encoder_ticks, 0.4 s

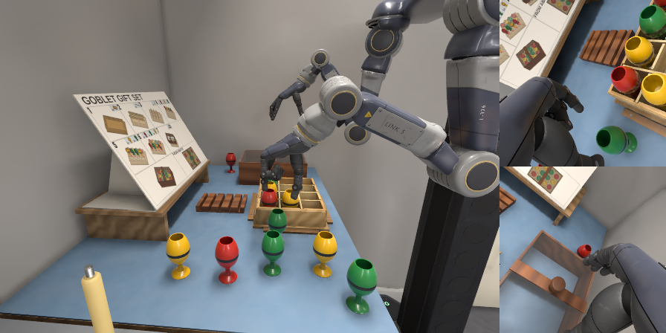R joints 28 12 -5 132 15 -108 -13, 384 -276 253, 0 0 -100, 100 0 0, 96, tips 15 -12 123, 21 106 124, 4 106 125, -13 107 122, -28 104 102. L joints 1 -1 5 116 17 -80 -38, 423 188 140, 7 11 -99, -85 52 0, 40, tips 15 -9 124, 15 -85 125, 6 -43 74, -10 -40 65, -21 -39 59. Torso joints 684. Base. Camera 440 719 364, 9 -95 -30, -100 -9 -1
2370,2190,1986,3545,2221,814,1897,96,15,-12,123,21,106,124,4,106,125,-13,107,122,-28,104,102,2061,2035,2104,3365,2237,1133,1620,40,15,-9,124,15,-85,125,6,-43,74,-10,-40,65,-21,-39,59,684,0,0,2048

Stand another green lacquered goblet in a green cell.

2369,2190,1986,3545,2221,814,1897,96,15,-12,123,21,106,124,4,106,125,-13,107,122,-28,104,102,2066,2008,2109,3319,2241,1204,1599,41,15,-9,124,15,-85,125,6,-43,74,-10,-40,65,-21,-40,59,684,0,0,2048
